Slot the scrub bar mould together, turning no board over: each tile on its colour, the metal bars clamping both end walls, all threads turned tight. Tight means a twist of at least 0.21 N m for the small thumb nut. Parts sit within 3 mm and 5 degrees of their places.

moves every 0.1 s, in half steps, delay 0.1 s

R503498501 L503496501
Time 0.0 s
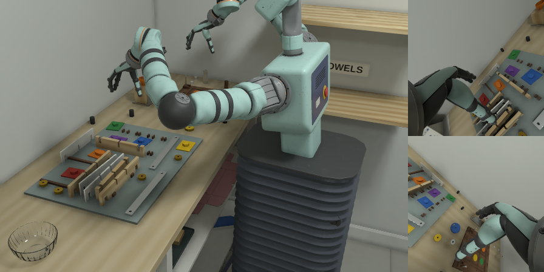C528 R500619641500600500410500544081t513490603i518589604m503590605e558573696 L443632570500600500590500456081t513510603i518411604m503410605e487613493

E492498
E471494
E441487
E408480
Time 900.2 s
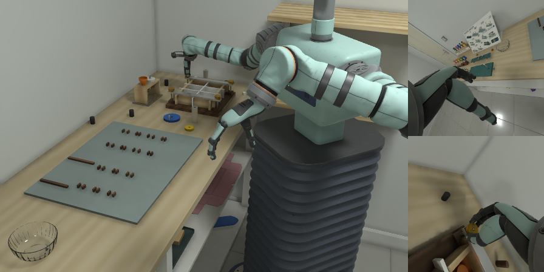C528 R484683747500600500503500600018t512524604i520553605m505556605e551645691 L519615452500600500591500542081t513510603i518411604m503410605e609590442

R504496498500534500500t505525491m500488495
R506496499500530500500t506526490i498489496m499486494
R506496499500526500500
R506496499500516500500
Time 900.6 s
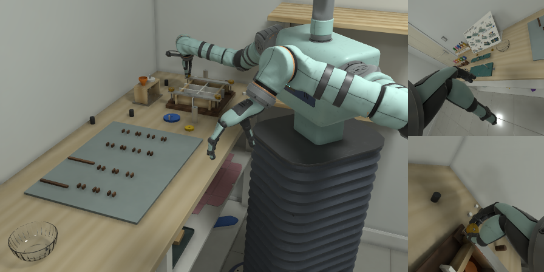C528 R484683747500600500525500597018t510524604i521552605m506557605e545645689 L518615453500600500591500542081t513510603i518411604m503410605e609590442

hold
hold
R508496499500502500500t510525490
R511496499
R511496499500504500500
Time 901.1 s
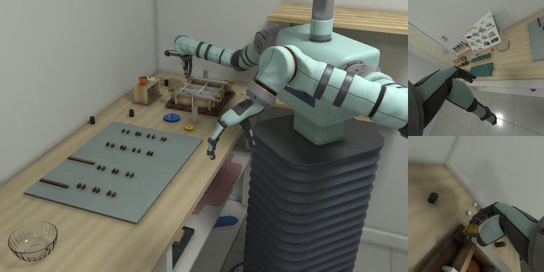C528 R484683747500600500528500596018t510524604i520552605m505557605e544645689 L518615453500600500591500542081t513510603i518411604m503410605e609590442

R508496499500508500500
R507496498500508500500
R507496498500508500500
R507496498500510500500
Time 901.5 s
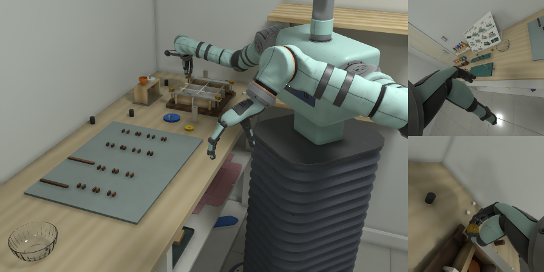C528 R484683747500600500532500595018t510524604i520552605m505557605e543645688 L518615453500600500591500542081t513510603i518411604m503410605e609590442

R507496498500510500500t510525490m499484493
R507496498500508500500
R507496498500510500500
R507496498500510500500
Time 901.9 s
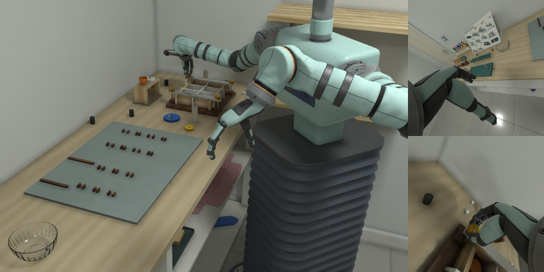C528 R484683747500600500537500593018t510524604i520552604m506558605e541645688 L518615453500600500591500542081t513510603i518411604m503410605e609590442

R507496498500508500500
R507496498500506500500
hold
hold
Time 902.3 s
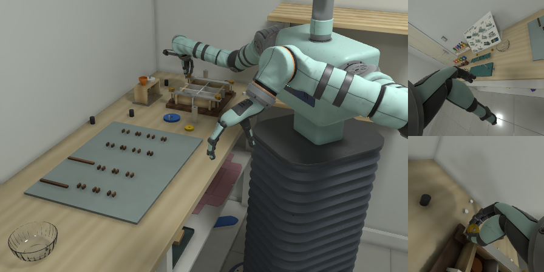C528 R484683747500600501541500591018t511524604i520552604m506558605e540645687 L518615453500600500591500542081t513510603i518411604m503410605e609590442

Rt511525490m499483493
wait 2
R504494498500500500500
hold
Rt512526489m498482492
R504496498
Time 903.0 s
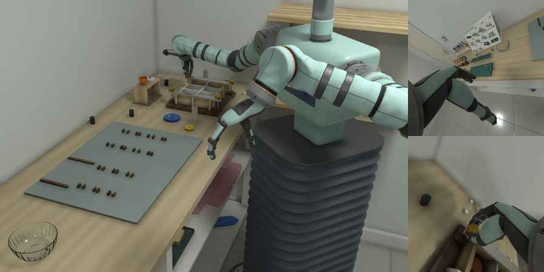C528 R484683747500600501540499591018t511524604i520552604m506558605e540645687 L519615453500600500591500542081t513510603i518411604m503410605e609590442

R504496498500500500500
R504496498t508524490i498491497
R504494495t494516493i498490497m499485495
Rt493508497i499491497
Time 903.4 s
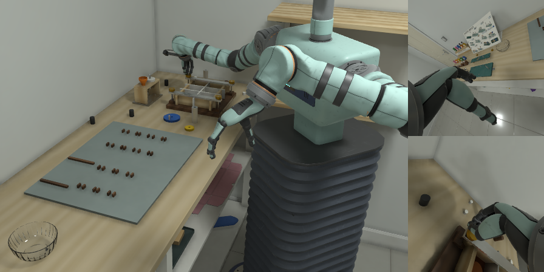C528 R484684748500600501540499592000t523542598i519548603m505551603e540645687 L519614453500600500591500542081t513510603i518411604m503410605e609590442

Rt493508497i499490497m499489496
R504494493499496502500t494505497i499493497m500491496
R506494492499486502500t493493502i500502500m500498499
R508494494500476500500t491480505i501511502m501507501
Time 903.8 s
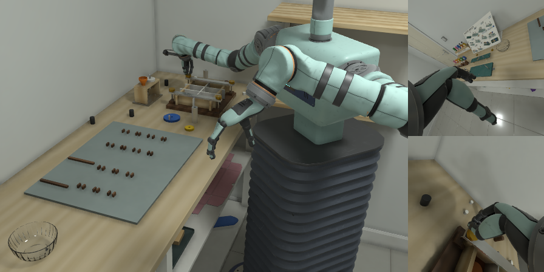C528 R484684748500600500536500593000t523542598i519548604m505551604e541645688 L518615453500600500591500542081t513510603i518411604m503410605e609590442

R505494494500466500500t491475506i501514502m500510501
R505496494497446500500t489473505m500510501
R504498495497418500500t488472504
R507500498500424500500t487475503
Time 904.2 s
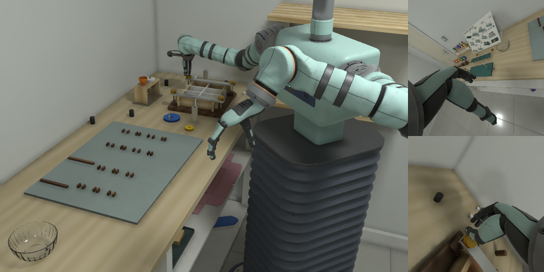C528 R484683747500600500496500600020t519528602i520561606m505560605e553644692 L519615452500600500591500542081t513510603i518411604m503410605e609590442

R508500496502460501500t486476502
Rt490485500i500499499
hold
Rt493490500
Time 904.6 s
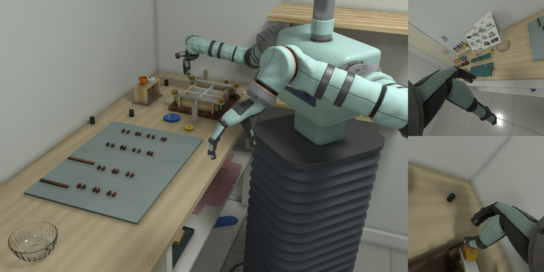C528 R484683747499600500479500598034t511514604i520560605m505561605e557643693 L518615453500600500591500542081t513510603i518411604m503410605e609590442

R505496497t494488499i500503500m500503500
R504496498500498500500
R502492501t495489499
R500484500
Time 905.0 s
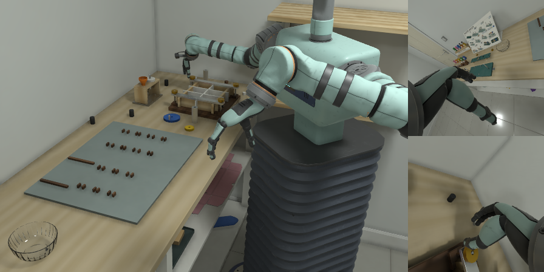C528 R484683748500600500479500598040t510511604i520563605m505564605e557643693 L519615453500600500591500542081t513510603i518411604m503410605e609590442

R500476500t496492499
R503472500t497496500
R504470498t499501500
R504472498t504509501
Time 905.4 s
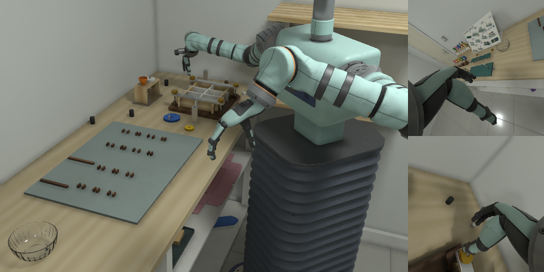C528 R484678748500600500479500598047t507504604i520563605m505564605e557641693 L519615452500600500591500542081t513510603i518411604m503410605e609590442

R503480500t505510500
hold
Rt503505500
hold
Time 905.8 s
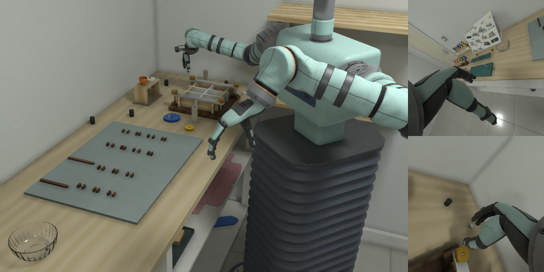C528 R484676748500600500479500598038t512513604i520563605m505564605e557641694 L519615453500600500591500542081t513510603i518411604m503410605e609590441

Rt501501500
hold
hold
R508496494500490500500t500498500i500502500m500502500
R514496486500482500500e532496505
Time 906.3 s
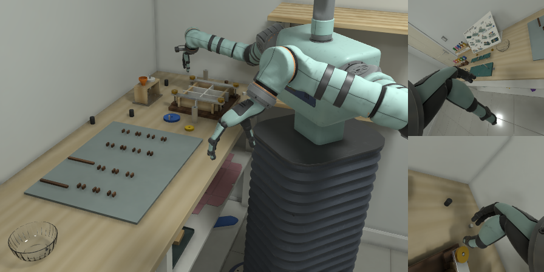C528 R484676748500600500477500597036t513515604i520563605m505564605e557641694 L519615453500600500591500542081t513510603i518411604m503410605e609590442

R519498480500476500500
R523498478500472500500
R522498479500472500500
R519498480498474499500
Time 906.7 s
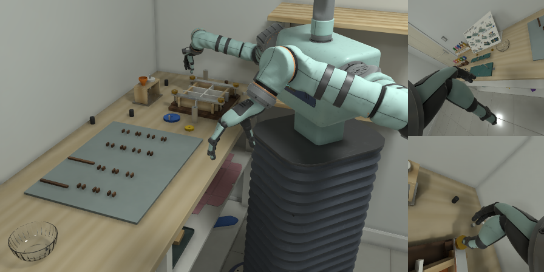C528 R488676743500600501457499590039t513513604i520565605m505566605e567641694 L519615452500600500591500542081t513510603i518411604m503410605e609590442

R518498481498476499500
R515500484499480502500
R509498492499488502500
hold
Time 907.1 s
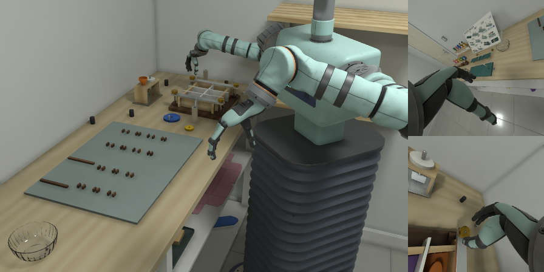C528 R491677740500600500444500583040t513513604i520565605m505566605e573641694 L519615452500600500591500542081t513510603i518411604m503410605e609590442

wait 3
R501496498
hold
hold
R503508500
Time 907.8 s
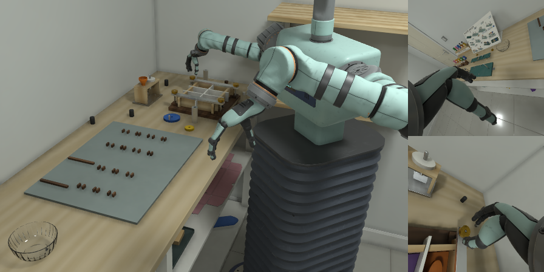C528 R491676740500600500444500583040t513513604i520565605m505566605e573641694 L519615453500600500591500542081t513510603i518411604m503410605e609590442

R500518500
R500518500
R503516500
R503516500
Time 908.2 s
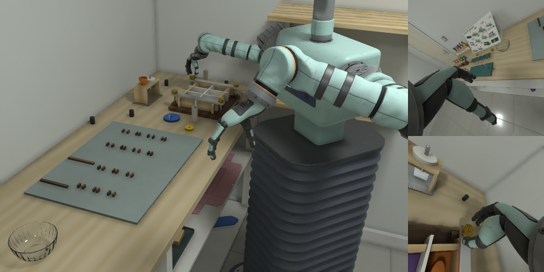C528 R491681740500600500444500583040t513513604i520565605m505566605e573643693 L519615453500600500591500542081t513510603i518411604m503410605e609590442

R501512498
R501504498
hold
R502498501
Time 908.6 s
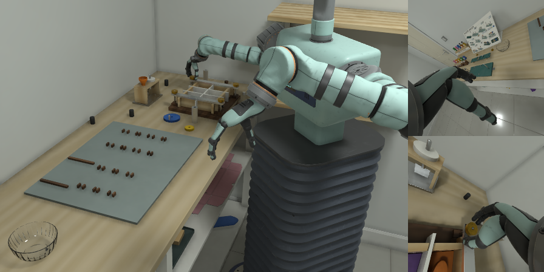C528 R491683740500600500444500583040t513513604i520565605m505566605e573644692 L519615453500600500591500542081t513510603i518411604m503410605e609590442

hold
Rt500503500i500498500m500497500
Rt500509500i500492500m500492500
Rt500512500i500489500m500488500
Rt500508500m500491500
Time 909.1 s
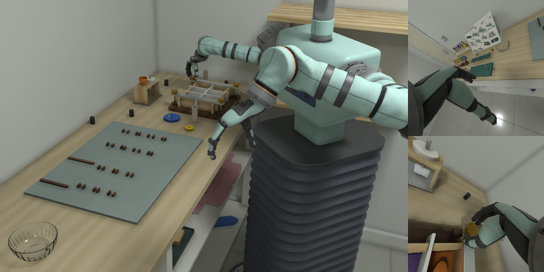C528 R491683740500600500444500583030t513518604i520561605m505561605e573644692 L519615453500600500591500542081t513510603i518411604m503410605e609590442

Rt500506499i500497500m500497499
Rt501514495i499495498m500495497
Rt502523492i498491497m500491496
Rt502523492i498490497m500491496
Rt502525491i499488497m499488496
Rt503525490i499487496m499488495
hold
Rt503526490
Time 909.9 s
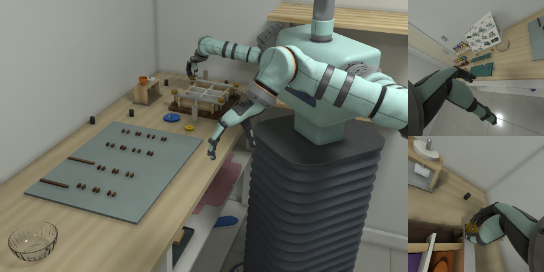C528 R491683740500600500444500583019t513524604i521555605m505556604e573644692 L519615452500600500591500542081t513510603i518411604m503410605e609590442

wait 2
R500496503
R499496504
R496496507
R493496512
R492496516
R490496518t502528488i498491497m500491497
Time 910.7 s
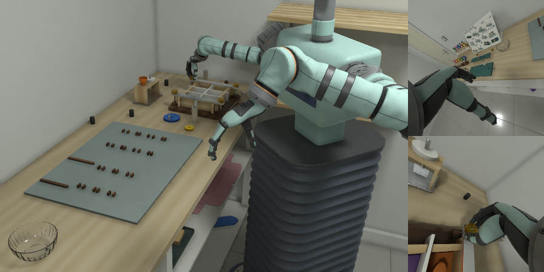C528 R490683741500600500444500583019t513522605i520554604m505554604e571643693 L519615452500600500591500542081t513510603i518411604m503410605e609590441

R490496518
R489496517
R489496517
R490496518
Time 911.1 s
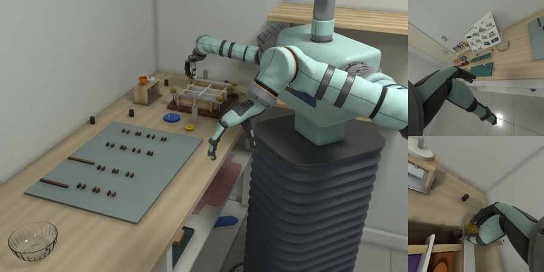C528 R488683744500600500444501583019t513522604i520554605m505554605e568642693 L519615452500600500591500542081t513510603i518411604m503410605e609590442

R489496517
R489496517
R491496514
R494496511
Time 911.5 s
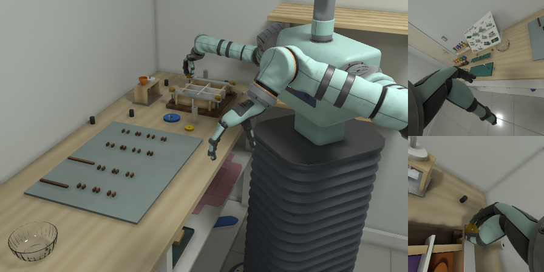C528 R486683747500600500444500583019t512522604i520554605m505554605e565642694 L519615452500600500591500542081t513510603i518411604m503410605e609590442

hold
hold
R500496503
R502496501
hold
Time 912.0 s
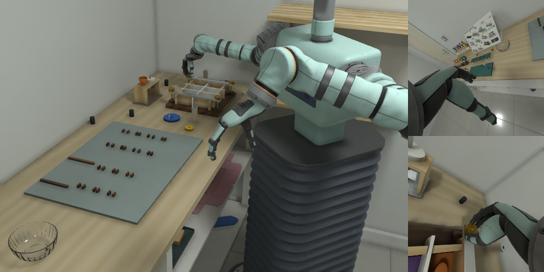C528 R485683747500600500444500583019t512522604i520554605m505554605e564642694 L519615452500600500591500542081t513510603i518411604m503410605e609590442

hold
hold
R502498501
hold
R502496501
hold
R502498501
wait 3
Rt502520494i499492498m500493497
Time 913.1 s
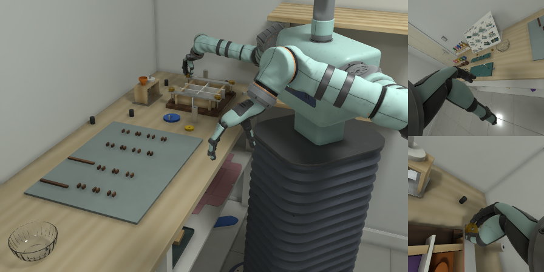C528 R486683747500600500444500583021t512522604i520555605m505556605e565642694 L519615452500600500591500542081t513510603i518411604m503410605e609590442

R502496501t500506498i500498499m500498499
Rt500499500i500501500m500501500
R502496501t500499500i500501500m500501500
Rt500499500i500502500m500502500
Rt500499500i500503500m500503500
Rt500495500i500507500m500506500
Rt500491500i500508500m500508500
Rt500493500
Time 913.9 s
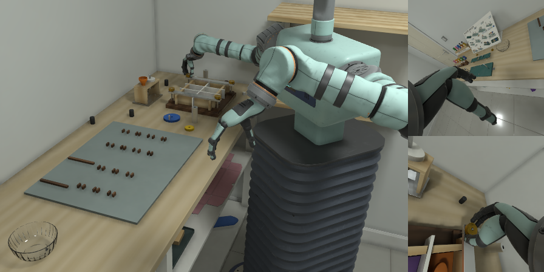C528 R486683747500600500444500583031t512517604i520561605m505560605e565642694 L519615453500600500591500542081t513510603i518411604m503410605e609590442

Rt500497500
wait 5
R501494498
R501492498
hold
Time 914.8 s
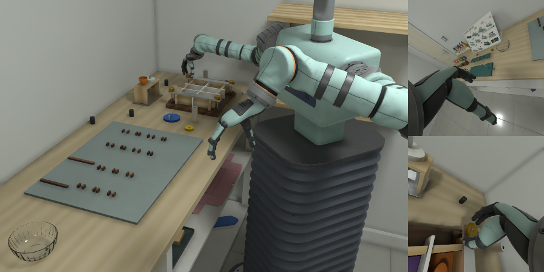C528 R485683747500600500444500583040t512513604i520565605m505565605e565641694 L519615453500600500591500542081t513510603i518411604m503410605e609590442

hold
R503494500i500501500
R503480500t500494500i500507500m500506500
R505464497500498500500t500490500i500510500m500510500
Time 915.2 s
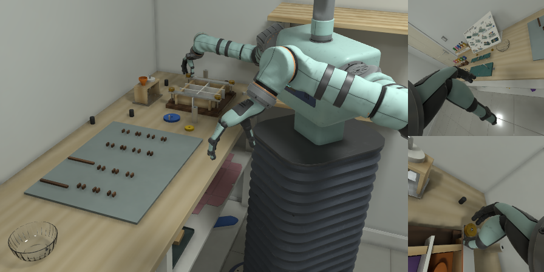C528 R485681747500600500444500583042t512512604i520567605m505567605e565641694 L519615453500600500591500542081t513510603i518411604m503410605e609590442

R513448485501492498500
R521438468500484500500
R534452453500476500500
R544472440500468500500
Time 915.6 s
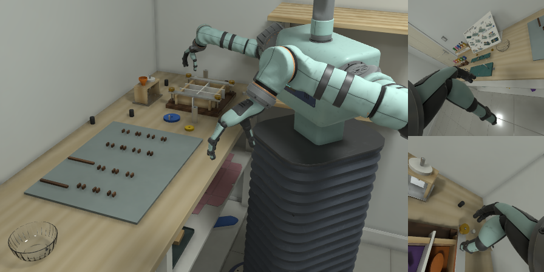C528 R489671742500600500437500578059t512503604i521575605m505575605e570638696 L519615453500600500591500542081t513510603i518411604m503410605e609590442

R548482436500466500500
R548488436497466500500
R546492434497464500500
R546492434498464499500
